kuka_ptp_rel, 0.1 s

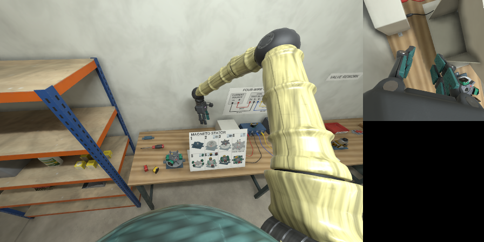R joints 121 22 20 86 -54 -62 -18, 800 -346 251, -18 -28 -94, -76 64 -4, 49. Torso joints 843. Base. Camera 133 -18 878, 73 -15 -66, -21 -98 0

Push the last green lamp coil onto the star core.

PTP_REL {A1 -0.31, A2 1.38, A3 -1.05, A4 0.25, A5 -0.17, A6 1.08, A7 0.58}
GRIP(51.9)
